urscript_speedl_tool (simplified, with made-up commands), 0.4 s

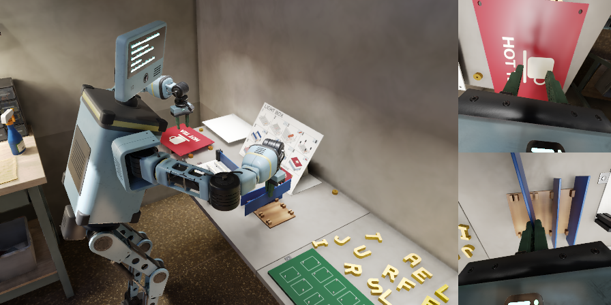R 169 865 1123, 1 100 0, -65 0 76, 3. L -247 852 1703, 0 100 0, -85 0 -53, 41. Base. Camera 1842, 0 51 86, 100 -1 0

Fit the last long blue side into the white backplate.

right: speedl(in_tool([0.048, 0.171, -0.100, 0.00, 0.00, -0.68]), a=5)
right: rq_move(255)
left: speedl(in_tool([0.000, 0.000, 0.000, 0.00, 0.00, 0.00]), a=5)
left: rq_move(159)
set_base([0.000, 0.000, 0.000])
